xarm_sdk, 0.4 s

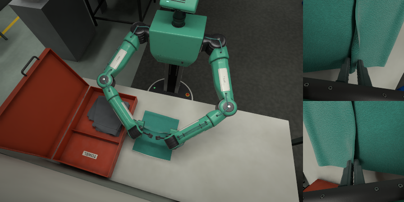R 592 -112 829, -45 -1 -89, 89 0 -45, 3. L 593 117 829, -45 1 -89, -89 0 45, 17. Base. Camera 898 87 1944, -42 -15 -89, -26 96 -4
right.set_servo_cartesian([591.8, -111.8, 829.3, -153.1, 0.3, 90.2])
right.set_gripper_position(26)
left.set_servo_cartesian([593.4, 117.4, 829.5, 153.3, 0.5, -90.2])
left.set_gripper_position(129)
base.move(0.0, 0.0, 0.0)

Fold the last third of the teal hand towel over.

right.set_servo_cartesian([593.5, -111.7, 830.4, -153.3, 0.4, 90.2])
right.set_gripper_position(188)
left.set_servo_cartesian([595.0, 117.4, 831.0, 153.1, 0.5, -90.2])
left.set_gripper_position(186)
base.move(0.0, -0.1, 0.0)
